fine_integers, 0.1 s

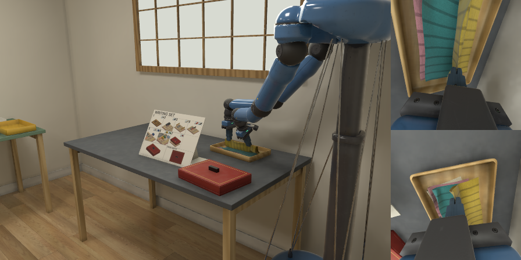R 626 -296 75, 0 0 -100, -22 -97 0, 2. L 471 -256 75, -10 -45 -89, -20 -86 46, 2. Base. Camera -348 1510 654, 55 -80 -25, -83 -56 -2
62550,-29575,7485,-31206,3551,-12,195,47057,-25590,7473,26437,-2973,-746,186,0,0,0

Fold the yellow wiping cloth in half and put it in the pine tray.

62977,-28119,6344,-31195,3542,-42,37,47482,-24161,6351,26712,-3000,-728,75,-12,9,1
